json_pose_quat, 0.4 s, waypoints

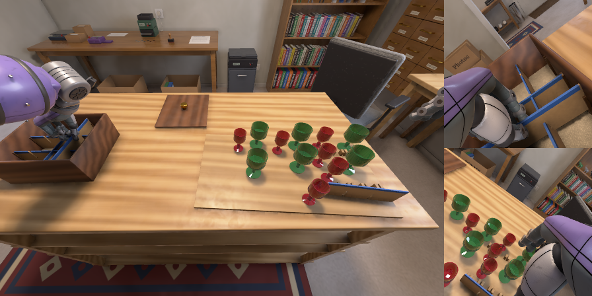R 345 -340 290, 0 0 -100, 100 0 0, 96, tips 15 -12 123, 21 106 124, 4 106 125, -13 107 122. L 557 490 88, -2 7 -100, 3 -100 -7, 0, tips 15 -40 124, 24 -54 125, 6 -54 126, -10 -37 62. Base. Head 0 48. Camera 176 0 457, 67 0 -74, 0 -100 0
{"right": {"position": [0.345, -0.340, 0.290], "rotation": [0.000, -0.707, -0.707, 0.000], "gripper": 0.096, "thumb": [0.015, -0.012, 0.123], "index": [0.021, 0.106, 0.124], "middle": [0.004, 0.106, 0.125], "ring": [-0.013, 0.107, 0.122]}, "left": {"position": [0.557, 0.490, 0.088], "rotation": [0.037, -0.999, -0.016, 0.012], "gripper": 0.000, "thumb": [0.015, -0.040, 0.124], "index": [0.024, -0.054, 0.125], "middle": [0.006, -0.054, 0.126], "ring": [-0.010, -0.037, 0.062]}, "base": [0.000, 0.000, 0.000], "head": [0.000, 0.837]}

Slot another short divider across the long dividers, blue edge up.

{"left": {"position": [0.556, 0.490, 0.081], "rotation": [0.037, -0.999, -0.016, 0.011], "thumb": [0.016, -0.049, 0.122], "index": [0.023, -0.049, 0.125], "middle": [0.005, -0.049, 0.124], "ring": [-0.010, -0.038, 0.062]}}
